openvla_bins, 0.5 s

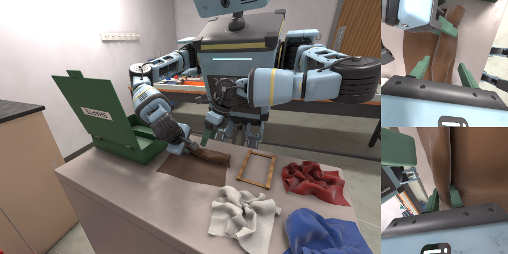R -8 87 723, 34 42 84, -33 89 -31, 26. L 68 48 669, -29 84 45, 49 -27 83, 70. Base. Camera 420, -5 -90 -44

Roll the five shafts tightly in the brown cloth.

128 128 128 128 128 128 50 129 133 142 80 117 157 170 128 128 128
